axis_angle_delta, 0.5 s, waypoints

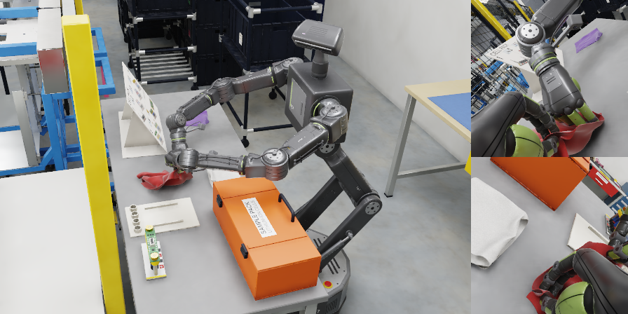R 562 19 14, 0 0 -100, -3 100 0, 0, tips 16 43 122, 23 58 124, 6 57 124, -10 43 56, -22 42 51. L 602 99 99, 5 -30 -95, -18 94 -31, 0, tips 16 -44 122, 23 -58 124, 7 -56 124, -10 -43 56, -22 -42 51. Base. Camera 838 1737 1257, -23 -80 -55, -97 25 3

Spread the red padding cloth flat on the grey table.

right position: 0.0 -2.7 3.2; rotation: -0.32 -0.29 -0.90 1.3; thumb: 0.1 1.5 -0.6; index: -0.1 -0.8 -0.3; middle: -0.1 -0.7 -0.3; ring: 0.0 0.0 0.0; little: 0.0 0.0 0.0
left position: -1.2 -0.5 0.7; rotation: 0.98 0.19 -0.05 4.9; thumb: 0.2 -1.4 -0.6; index: -0.1 0.8 -0.3; middle: -0.1 0.7 -0.3; ring: -0.1 0.0 0.0; little: 0.1 0.1 0.0
base: 0.0 0.0 0.0
